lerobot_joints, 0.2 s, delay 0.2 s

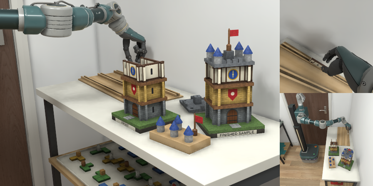R joints 84 17 -85 51 59 -60 44, 775 -83 94, -1 0 -100, 100 -7 -1, 18, tips 15 31 125, 24 63 126, 6 63 126, -10 40 66, -22 39 59. Torso joints 618. Base. Camera -111 -1461 438, 53 80 -28, 83 -56 -4
{"j1.pos": 83.6, "j2.pos": 17.3, "j3.pos": -84.9, "j4.pos": 50.5, "j5.pos": 58.7, "j6.pos": -60.1, "j7.pos": 43.7, "grip.pos": 18, "thumb_x.pos": 15.4, "thumb_y.pos": 30.8, "thumb_z.pos": 124.9, "index_x.pos": 24.1, "index_y.pos": 63.1, "index_z.pos": 125.8, "middle_x.pos": 6.2, "middle_y.pos": 63.4, "middle_z.pos": 125.6, "ring_x.pos": -9.7, "ring_y.pos": 40.0, "ring_z.pos": 65.7, "little_x.pos": -21.8, "little_y.pos": 39.5, "little_z.pos": 59.0, "t1.pos": 617.8, "forward.pos": 0.0, "left.pos": 0.0, "turn_left.pos": 0.0}

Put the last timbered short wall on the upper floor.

{"j1.pos": 82.3, "j2.pos": 15.3, "j3.pos": -84.8, "j4.pos": 47.8, "j5.pos": 58.0, "j6.pos": -58.1, "j7.pos": 43.5, "grip.pos": 18, "thumb_x.pos": 15.4, "thumb_y.pos": 30.0, "thumb_z.pos": 124.8, "index_x.pos": 24.1, "index_y.pos": 63.2, "index_z.pos": 125.8, "middle_x.pos": 6.2, "middle_y.pos": 63.9, "middle_z.pos": 126.0, "ring_x.pos": -9.7, "ring_y.pos": 39.8, "ring_z.pos": 65.5, "little_x.pos": -21.3, "little_y.pos": 39.6, "little_z.pos": 58.3, "t1.pos": 617.8, "forward.pos": 0.0, "left.pos": 0.0, "turn_left.pos": 0.0}
